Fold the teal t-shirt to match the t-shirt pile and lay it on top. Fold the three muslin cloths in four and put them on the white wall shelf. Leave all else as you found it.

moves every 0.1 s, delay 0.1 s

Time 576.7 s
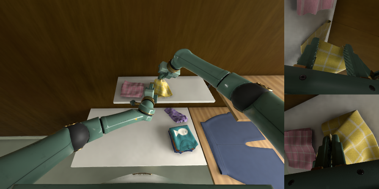C548 R527613388465586536593538500004e581563304 L516622375521523595500403524046e443594288 E500548

hold
hold
hold
hold
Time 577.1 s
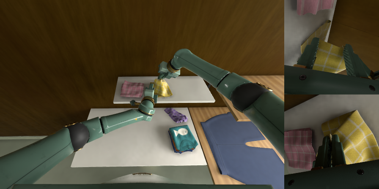C548 R527613388465586536593538500004e581563304 L516622375521523595500403524046e443594288 E500548

R500496499 L500497500500500500509
R499493499 L500494500500500500520
R499493498 L500493500
R497495496 L500495500
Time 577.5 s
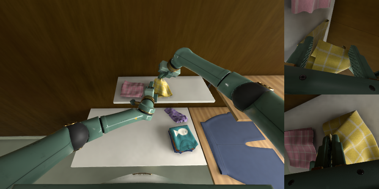C548 R527611388465586536593538500004e581562304 L515620375520523595500403524066e442593288 E500548

R495497492 L500495500
R493499489 L500496500500500500504
R494501491
R495502495
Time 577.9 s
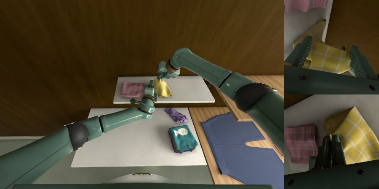C548 R524611385465586536593538500004e583563303 L515619375520523595500403524070e442593288 E500548

R497506499 L500500500500500500497
R499509501500500498500 L500500500500500500495
R501510505501500496500
R502508507502501494500 L500500499500500500497
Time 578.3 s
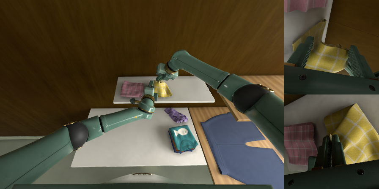C548 R524614385466587536593536500004e582564303 L515619376520523595500403524065e442593288 E500548

R503507509502501493500 L500501499
R503507510502501493500 L500502498500500500495
R503507510502501493500 L500503498
R502508509502500492500 L500503499500500500493
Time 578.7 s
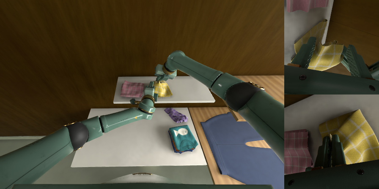C548 R525618389476589539597526500004e575563305 L516620375520524595500403524057e442593288 E500548

R502508508502500492500 L500503499
R502507507503501493500 L500503498500500500496
R502505506503501494500 L500503498
R501504504502500496500 L500502499
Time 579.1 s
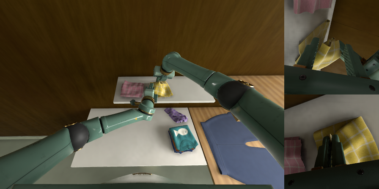C548 R526621392485590542599516500004e569563306 L516621375520524595500403524046e443594288 E500548

hold
R500500500500500499500
L500500499
hold
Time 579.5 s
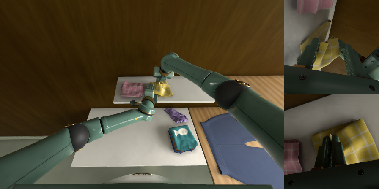C548 R526621393487590542599514500004e568563307 L516622375520524595500403524046e443594287 E500548

L500500499500500500504
R500497499500500501500 L500499500
R500493500499500503500 L500498500500500500508
R501489500498500505500 L500496500
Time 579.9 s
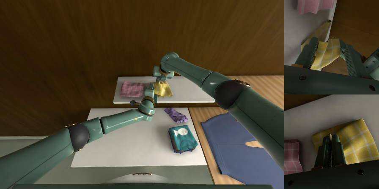C548 R526620393486590542599516500004e569562307 L516622375520524595500403524058e443594288 E500548

R502486499498499506500 L500495500500500500508
R502485499498499507500 L500493500
R502484499498500507500 L500493499500501500509
R502484499498500507500 L501492500e497496504
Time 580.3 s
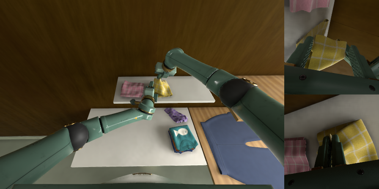C548 R527614393477589539597525500004e572561307 L516619375521524595500403524075e442593288 E500548

R502484499498500506500 L501492500500500500509e499495504
R502485499498499507500 L502490500
R503485499499499507500 L502489501500500500504
R503488498499499506500 L501490501
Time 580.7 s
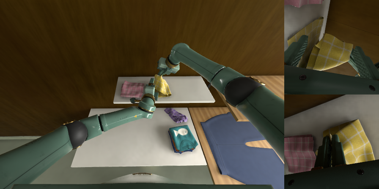C548 R528609393468588537594534500004e576560306 L516616375521524595500403524088e442592289 E500548

R502491498499500504500 L501492501
R501495499
hold
L500499499
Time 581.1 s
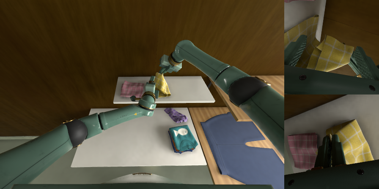C548 R529606392465587536593537500004e577559306 L516614376521524595500403524088e441591290 E500548

hold
hold
hold
hold
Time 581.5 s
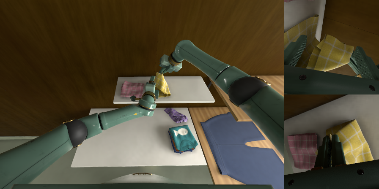C548 R529606392465587536593537500004e577559306 L517614376521524595500403524088e441591290 E500548

hold
hold
hold
hold
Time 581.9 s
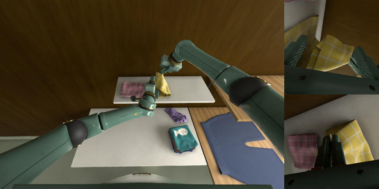C548 R529606392465587536593537500004e577559306 L517614376521524595500403524088e441591290 E500548

hold
L500499500501502500500
L500498502502504499500
L500497504503507498500
L500496506504510498503
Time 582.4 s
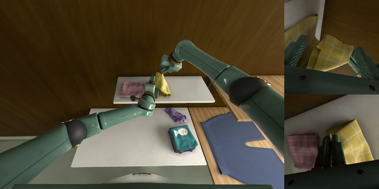C548 R529606392465587536593537500004e577559306 L517613376525522594500403523088e439591291 E500548

L502496508505511498500
L503497509505511498500
L505496511504511498500
L506497512504511498500
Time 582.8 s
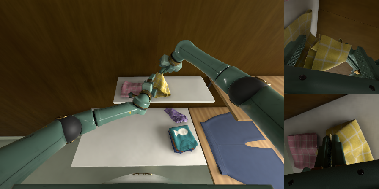C548 R529606392465587536593537500004e577559306 L518612380539515591500401516091e436587293 E500548

L507497513504511498500
L507497511503511499482
L504495505502507499500
L501492499501503500488
